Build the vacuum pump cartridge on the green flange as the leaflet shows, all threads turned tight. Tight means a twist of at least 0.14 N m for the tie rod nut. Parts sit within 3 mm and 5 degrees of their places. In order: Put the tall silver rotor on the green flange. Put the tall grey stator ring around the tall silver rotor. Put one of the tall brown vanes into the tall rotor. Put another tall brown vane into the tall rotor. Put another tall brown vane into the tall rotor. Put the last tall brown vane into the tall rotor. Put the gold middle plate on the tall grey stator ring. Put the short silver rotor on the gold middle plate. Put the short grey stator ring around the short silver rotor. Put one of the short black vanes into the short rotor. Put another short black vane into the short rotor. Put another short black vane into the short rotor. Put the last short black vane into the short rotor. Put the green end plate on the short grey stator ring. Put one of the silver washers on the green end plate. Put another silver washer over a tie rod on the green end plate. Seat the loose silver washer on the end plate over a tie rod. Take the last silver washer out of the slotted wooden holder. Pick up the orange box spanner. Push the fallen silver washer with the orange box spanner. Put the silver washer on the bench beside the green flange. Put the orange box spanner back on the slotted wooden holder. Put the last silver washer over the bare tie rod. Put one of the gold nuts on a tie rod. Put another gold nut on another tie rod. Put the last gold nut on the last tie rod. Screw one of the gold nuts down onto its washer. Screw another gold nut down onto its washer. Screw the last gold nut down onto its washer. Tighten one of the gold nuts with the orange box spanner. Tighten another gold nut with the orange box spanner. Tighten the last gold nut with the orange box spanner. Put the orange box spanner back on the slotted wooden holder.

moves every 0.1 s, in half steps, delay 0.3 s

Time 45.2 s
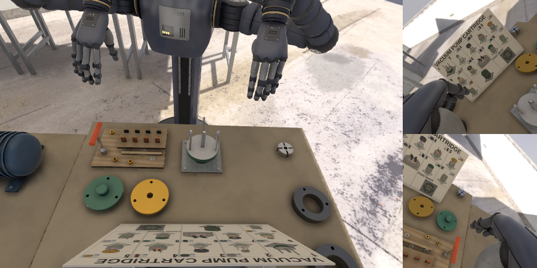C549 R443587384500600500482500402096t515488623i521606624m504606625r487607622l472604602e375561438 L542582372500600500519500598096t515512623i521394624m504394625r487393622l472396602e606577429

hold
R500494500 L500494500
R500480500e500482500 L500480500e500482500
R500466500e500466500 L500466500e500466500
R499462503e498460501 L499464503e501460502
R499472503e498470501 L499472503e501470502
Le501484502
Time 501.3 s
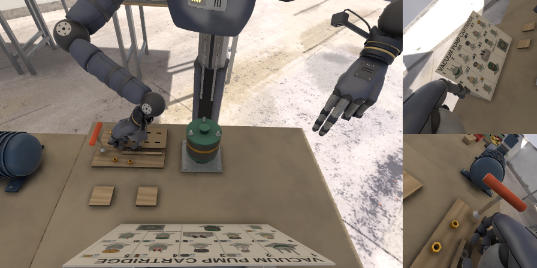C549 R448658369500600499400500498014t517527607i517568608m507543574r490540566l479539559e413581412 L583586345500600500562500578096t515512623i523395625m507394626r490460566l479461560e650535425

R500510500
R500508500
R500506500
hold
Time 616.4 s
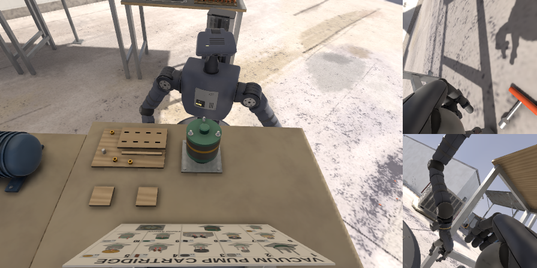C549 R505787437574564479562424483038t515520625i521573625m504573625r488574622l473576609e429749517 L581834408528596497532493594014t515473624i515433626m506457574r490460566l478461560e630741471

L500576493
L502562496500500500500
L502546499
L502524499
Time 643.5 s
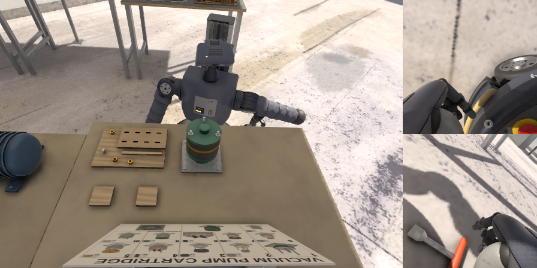C549 R472860404501600501559500420072t515488623i515606623m506544574r490540566l479539560e437762480 L598807534412548494453412496031t510497624i516444625m507457574r490460567l479461560e656716483

R497514502500502500500 L492500496
R495530503502502499500 L487500492
R498532504502502499500 L487500492498502501500
R500526500 L490500492
R500524500 L491500494
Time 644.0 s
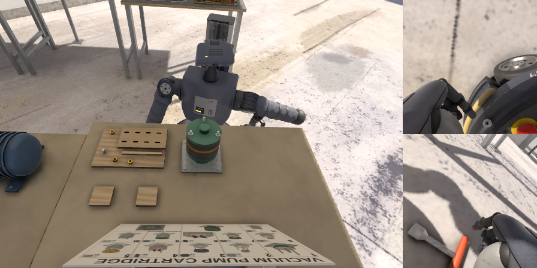C549 R472864405502600502559500419072t515488623i515606623m506544574r490540566l479539560e439763478 L597807533412548493453412496031t510497624i516444625m507457574r490460567l479461560e656716482

R500520500 L492498496
R500512500
R500504500
L500500500
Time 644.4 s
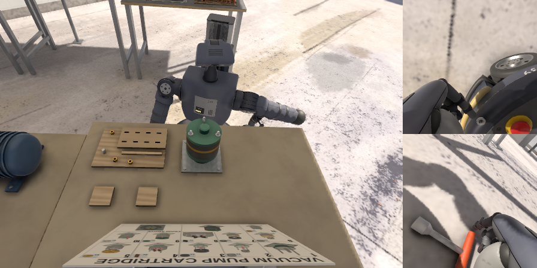C549 R472869405502600502558500419072t515488623i515606623m506544574r490540566l479539560e446764476 L594807531412547494453412497031t510497624i516444625m507457574r490460567l479461560e656716482

hold
hold
hold
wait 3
Rt500506501i500494502
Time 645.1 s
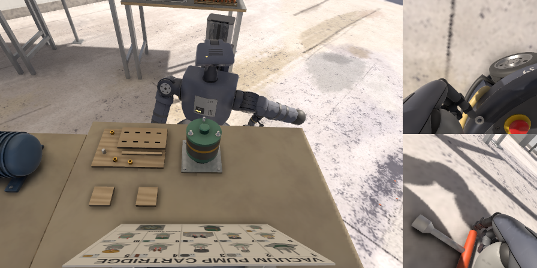C549 R472869405502600502558500419072t515488623i515606623m506544574r490540566l479539560e447764476 L594807531412547494453412497031t510497624i516444625m507457574r490460567l479461560e656716482

Rt500509501i500489502
Rt500508501
Rt500506500i500499500
Rt500504501i500497501l500500499
Rt500508502i500492502m500500498r500501498l500501498
Rt500508502i500488502m500500497r500500497l501500497
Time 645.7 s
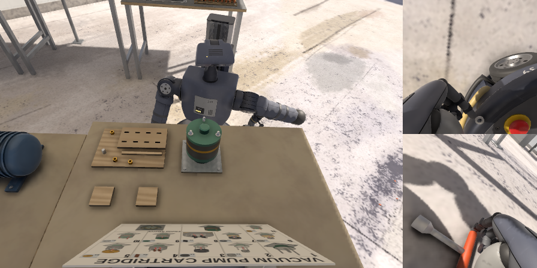C549 R472870405502600502558500419061t515495624i515598625m506544574r490540566l479539560e447764476 L594807531412547494453412497031t510497624i516444625m507457574r490460567l479461560e656716482

Rt500509501m500500497r500500497l501501497
Ri500491501m500500497r500500497
Rt500510501m500500497r500500497l501500498
Rm500500497r500500497l500500498
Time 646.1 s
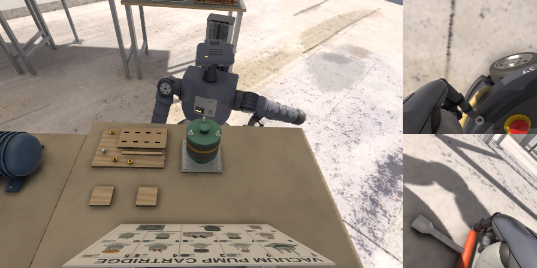C549 R472869405502600502558500419059t515496624i515597626m506544571r490540563l479540557e447764476 L594807531412547494453412497031t510497624i516444625m507457574r490460567l479461560e656716482

hold
R500498500m501500497r500500497l500500498
R500496500
R499488498m500500497r500501497l500501498
R500476500
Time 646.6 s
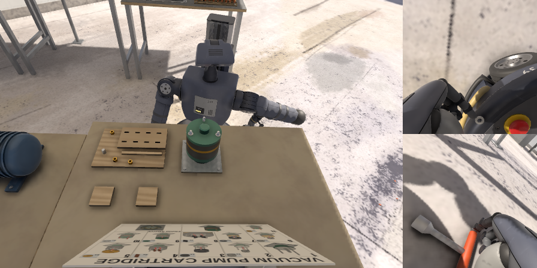C549 R472869405502600502558500419059t515496624i515597625m506544567r490540559l479540554e446764476 L594807531412547494453412497031t510497624i516444625m507457574r490460567l479461560e656716482

R501464502m500501498l500501498
R505456504m500501498r499501499l500501499e445484515
R506448505500500500500
R509440506
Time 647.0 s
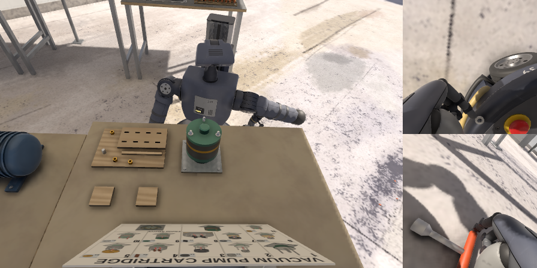C549 R472863405501600502558500419060t515496624i515597625m506544564r490541557l478541552e440763478 L594807531412547494453412497031t510497624i516444625m507457574r490460567l479461560e656716482

R513438508r500502499
R514438510500500500500
R515440512
R519440514500500500500
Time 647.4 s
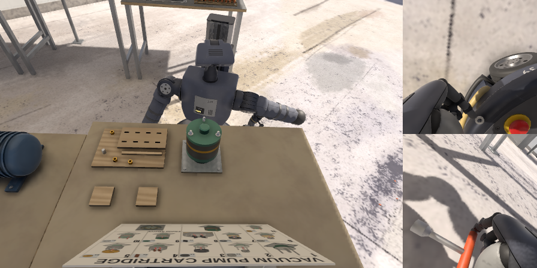C549 R474852406501600501558500419060t515496624i515597625m506545563r490542556l478541551e430760484 L594807531412547494453412497031t510497624i516444625m507457574r490460567l479461560e656716482

R521442513
R522446514498500501500
R520452515
R519458514
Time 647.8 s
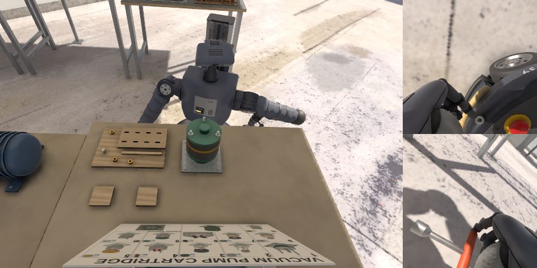C549 R478839409501600501558500419060t515496624i515597625m506545563r490543556l478542551e426759491 L594807531412547494453412497031t510497624i516444625m507457574r490460567l479461560e656716482

R514468510
R512476507
R508486504
R504494502
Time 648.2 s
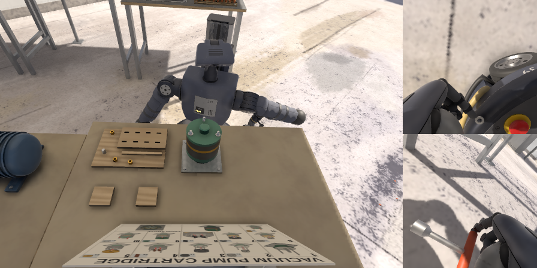C549 R481830412500600500558500419060t515496624i515597625m506545563r490543556l478542551e425759495 L594807531412547494453412497031t510497624i516444625m507457574r490460567l479461560e656716482

hold
hold
hold
R499514498
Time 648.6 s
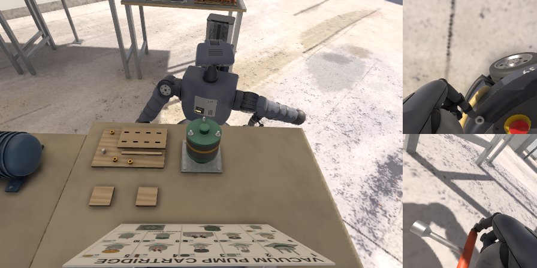C549 R482828412500600500558500419060t515496624i515597625m506545563r490543556l478542551e425759495 L594807531412547494453412497031t510497624i516444625m507457574r490460567l479461560e656716482

R498532497
R496546498
R494554495
R494556495
R495552496
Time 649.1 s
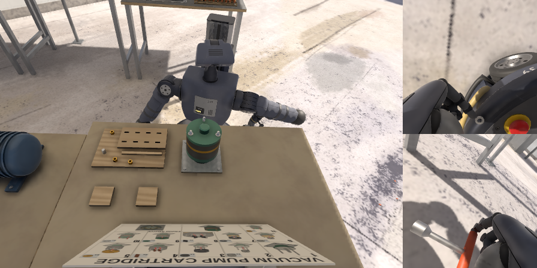C549 R482833412500600500558500419060t515496624i515597625m506545563r490543556l478542551e426760494 L594807531412547494453412497031t510497624i516444625m507457574r490460567l479461560e656716482

R496540498
R496528498
R497514499
hold
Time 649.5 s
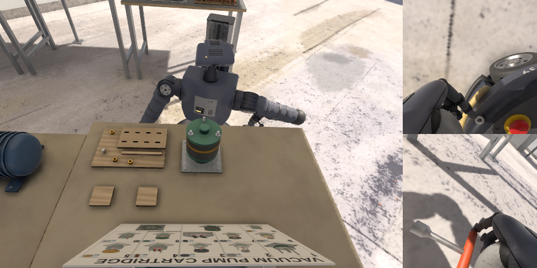C549 R481845411500600500558500419060t515496624i515597625m506545563r490543556l478542551e430762491 L594807531412547494453412497031t510497624i516444625m507457574r490460567l479461560e656716482

hold
hold
Rt501508501
Ri500493501m500500501r500500501
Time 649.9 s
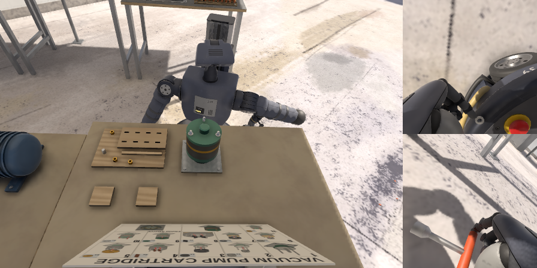C549 R480848411500600500558500419060t515496624i515597625m506545563r490543556l478542551e431762490 L594807531412547494453412497031t510497624i516444625m507457574r490460567l479461560e656716482

Rt501507501
Rr500499501l500500501
Rt500507501i500494501m500500501
Rr500499501
Rm500499502
